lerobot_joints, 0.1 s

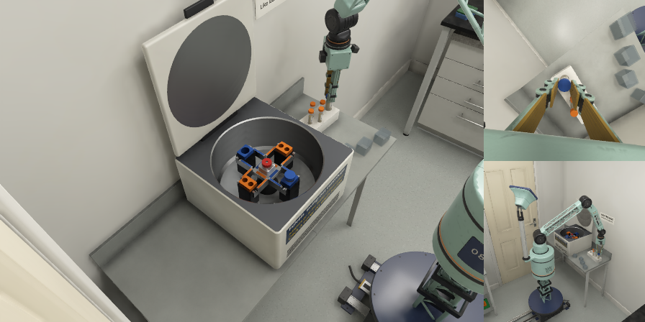R joints 109 52 103 0 25 -64, -229 -739 133, 0 0 -100, 71 70 0, 33. Torso joints 237. Base. Camera 875 -159 1167, -45 -46 -77, -66 74 -6
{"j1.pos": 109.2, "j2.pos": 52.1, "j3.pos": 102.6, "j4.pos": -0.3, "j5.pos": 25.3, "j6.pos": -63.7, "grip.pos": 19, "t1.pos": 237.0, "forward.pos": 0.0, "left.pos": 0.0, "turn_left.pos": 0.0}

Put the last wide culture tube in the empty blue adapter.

{"j1.pos": 109.2, "j2.pos": 49.5, "j3.pos": 102.7, "j4.pos": -0.3, "j5.pos": 27.9, "j6.pos": -63.7, "grip.pos": 0, "t1.pos": 237.3, "forward.pos": 0.0, "left.pos": 0.0, "turn_left.pos": 0.0}
